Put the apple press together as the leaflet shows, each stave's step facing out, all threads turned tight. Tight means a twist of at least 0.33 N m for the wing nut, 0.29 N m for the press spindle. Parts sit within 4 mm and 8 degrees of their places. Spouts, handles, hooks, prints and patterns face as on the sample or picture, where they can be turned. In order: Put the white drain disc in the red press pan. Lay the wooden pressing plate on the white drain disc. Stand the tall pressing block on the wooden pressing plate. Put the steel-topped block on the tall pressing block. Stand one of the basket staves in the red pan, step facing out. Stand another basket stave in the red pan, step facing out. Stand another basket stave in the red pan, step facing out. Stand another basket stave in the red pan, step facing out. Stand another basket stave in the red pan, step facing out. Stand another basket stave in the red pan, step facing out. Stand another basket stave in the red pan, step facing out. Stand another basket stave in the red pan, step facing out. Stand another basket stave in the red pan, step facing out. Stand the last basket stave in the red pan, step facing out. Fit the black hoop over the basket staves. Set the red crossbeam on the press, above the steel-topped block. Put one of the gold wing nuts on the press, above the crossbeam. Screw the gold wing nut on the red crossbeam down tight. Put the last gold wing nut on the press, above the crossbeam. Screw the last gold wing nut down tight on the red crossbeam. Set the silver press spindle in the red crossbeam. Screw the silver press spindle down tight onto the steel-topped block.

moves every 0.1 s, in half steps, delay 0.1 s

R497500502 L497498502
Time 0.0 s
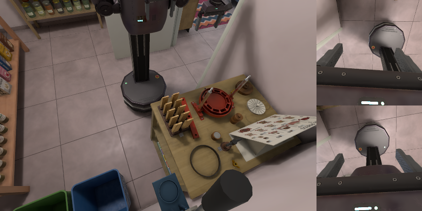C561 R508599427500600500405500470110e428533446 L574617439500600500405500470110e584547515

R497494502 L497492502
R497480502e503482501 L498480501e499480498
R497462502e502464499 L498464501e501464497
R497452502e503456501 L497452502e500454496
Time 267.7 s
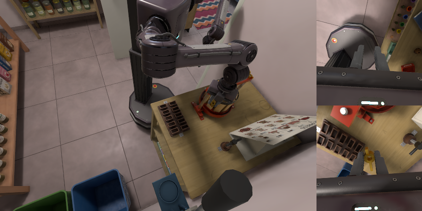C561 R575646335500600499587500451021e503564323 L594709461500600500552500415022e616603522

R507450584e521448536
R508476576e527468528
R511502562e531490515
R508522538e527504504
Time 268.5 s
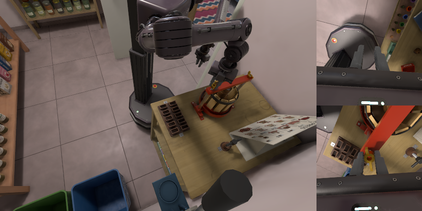C561 R579641358500600500587500451021e511554330 L594709461500600500552500415022e616603522

hold
hold
R497504499
R497508499
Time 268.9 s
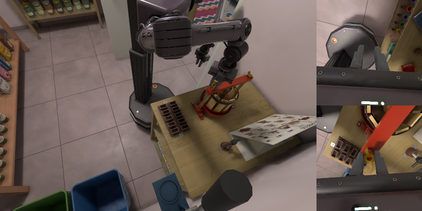C561 R579641358500600500587500451021e511554330 L594709461500600500552500415022e616603522

R497510499
R497510499
R497508499
R498510501
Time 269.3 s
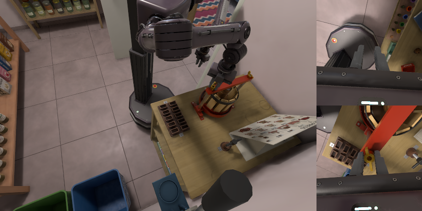C561 R579643358500600500587500451021e512555329 L594709461500600500552500415022e616603522

R498510501
R498498501
R497498502
hold
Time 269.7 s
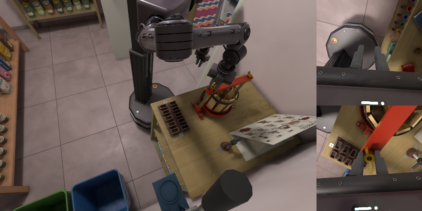C561 R579644358500600500587500451021e512555329 L594709461500600500552500415022e616603522

hold
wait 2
R497498502500530500500
R497498502502564499500
R497498502502586499500e506510494
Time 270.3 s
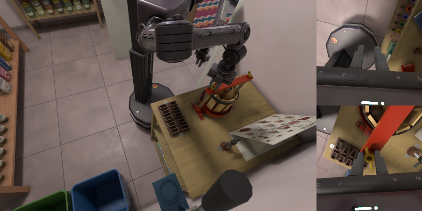C561 R579644358500600500583500444021e512556329 L594709461500600500552500415022e616603522

R496498500500596500500
R496498500501600502500
R496498500502596499527e503498505
R497498502500560500500
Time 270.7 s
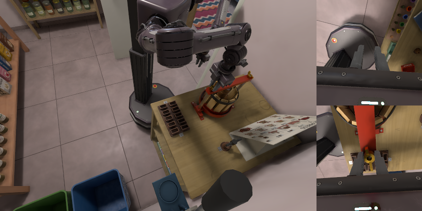C561 R579644358500600500528500404021e513559327 L594709461500600500553500415022e616602522

hold
hold
hold
hold
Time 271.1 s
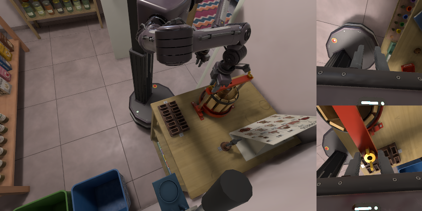C561 R579644358500600500502500400043e512557328 L594709461500600500552500415022e616603522

R502500499
R516500492500490500500e513492508
R531500485500478500500
R534498478500474500500
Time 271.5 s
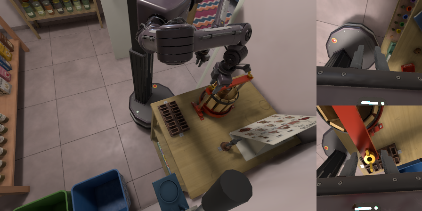C561 R580644357500600500505500400048e513556329 L594709461500600500552500415022e616603522

R528500473500474500500
R517500467500474500500
R506498465500474500500
R494498468501474497500
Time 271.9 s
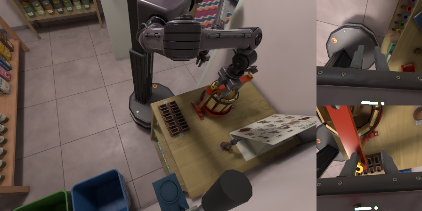C561 R587644351499600500525500403049e517556330 L594709461500600500552500415022e616603522

R481500474499474498500
R470500479499474498500e476496496
R466498484500474500500
R465498497500474500500
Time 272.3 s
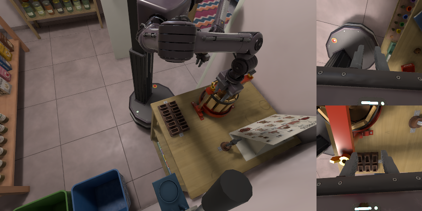C561 R585644346500600500542500409049e512556329 L594709461500600500552500415022e616603522

R469500511500474500500
R473500525500474500500
R479498533500474500500
R488498541500474500500
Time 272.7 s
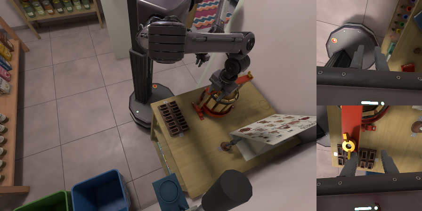C561 R578644347500600500561500421048e507556328 L594709461500600500552500415022e616603522

R502498544500474500500
R517500544500474500500
R529500541500474500500e544484524
R533500533500474500500e545484526
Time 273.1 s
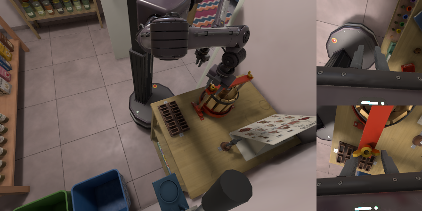C561 R578644356500600500576500434048e510554330 L594709461500600500552500415022e616603522

R536498527500474500500
R538498511500474500500
R537498495502474499500
R531500482502474499500e523506506
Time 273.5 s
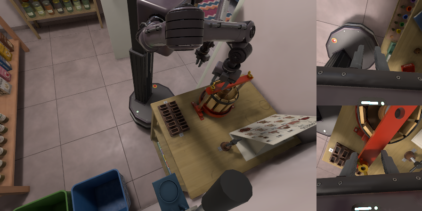C561 R586644361499600500587500451049e519551335 L594709461500600500552500415022e616602522

R522500476499474498500e518514498
R508498471499474498500e506510494
R495498467500474500500
R485498467500474500500
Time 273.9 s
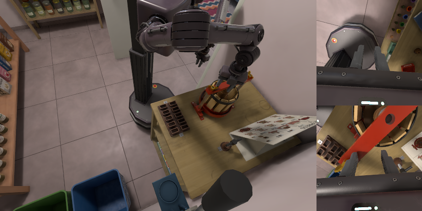C561 R592645356500600500595500470049e522553335 L594709461500600500552500415022e616603522

R480500470499474498500
R474500481499474498500e479508485
R465500494500474500500e477516479
R459500507500474500500
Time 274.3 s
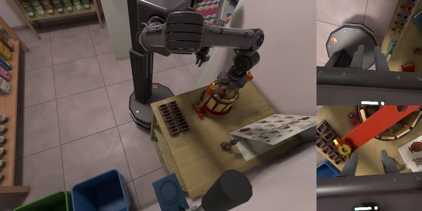C561 R588645350500600500599500490048e517553332 L594709461500600500552500415022e616603522

R459498517500474500500
R468498528500474500500
R478500540500474500500
R486500548500474500500
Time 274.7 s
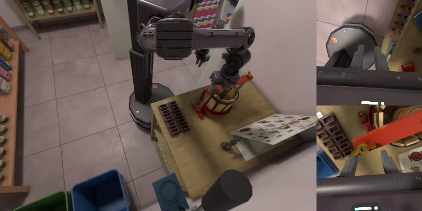C561 R581645354500600500600499510048e512554330 L594709461500600500552500415022e616603522

R491498549500474500500
R503498546501474502500
R516500540501474502500
R527500530500474500500
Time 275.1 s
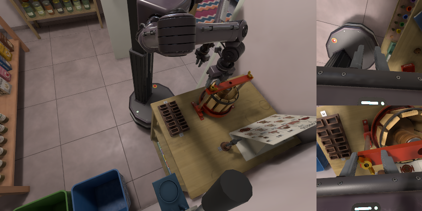C561 R579645364500600500596500529049e514553332 L594709461500600500552500415022e616603522

R530498521500476500500
R519498511500486500500
hold
hold
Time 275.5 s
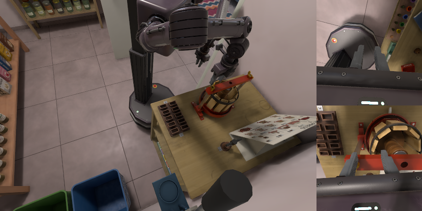C561 R585645368499600500590501545048e521551336 L594709461500600500552500415022e616603521

hold
R497500499
hold
R497500499
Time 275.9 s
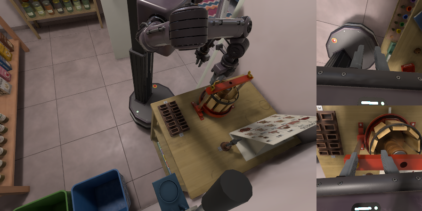C561 R585645368500600500590500545048e521551336 L594709461500600500552500415022e616603522

hold
hold
R509500492500488500500e507494507
R522500486500476500500e515494512
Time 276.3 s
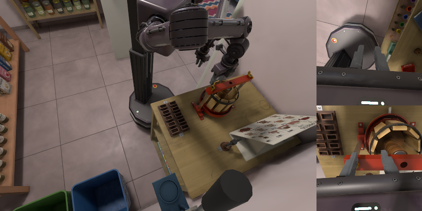C561 R585645368499600500589500546048e521552335 L594709461500600500552500415022e616603522

R524500478499474498500e514496510
R520500473501474497500
R510498467502474499500e501508494
R497498466500474500500e496516486
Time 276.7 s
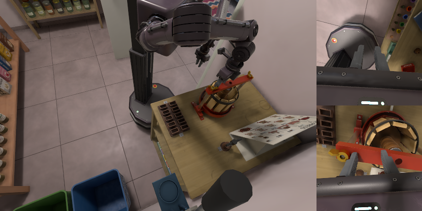C561 R590645363500600500578500562048e523550337 L594709461500600500552500415022e616602522

R480500470499472498500e485512484
R469500475499474498500
R460498483500474500500
R456498495500474500500
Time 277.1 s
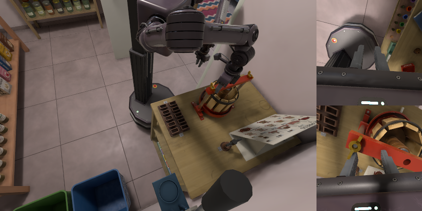C561 R586645357500600500564500577048e519552334 L594709461500600500552500415022e616603522

R453500509500474500500
R455500519500474500500
R458500527498474501500
R464498533498474501500
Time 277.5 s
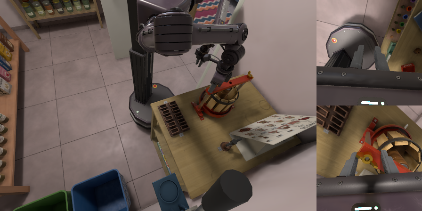C561 R577645360500600500547500588048e511552331 L594709461500600500552500415022e616603522

R479498537500474500500
R495500539502474499500
R506500539501474502500e525486517
R515498533501474502500e531484523
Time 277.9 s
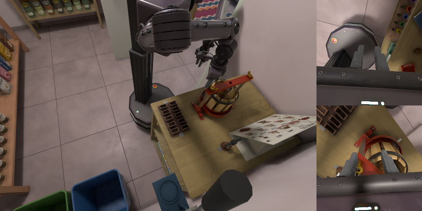C561 R574645367500600500528500596049e510551332 L594709461500600500552500415022e616603522

R523498521500474500500
R529500508500474500500
R532500498502474499500
R531500492502474499500
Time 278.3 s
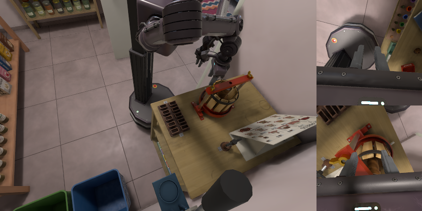C561 R579645371499600500508500600048e517549336 L594709461500600500552500415022e616603522

R521498481499474498500e514506500
R511498469499474498500e504514488
R499498462500474500500e492514484
R491500461500474500500e485516481
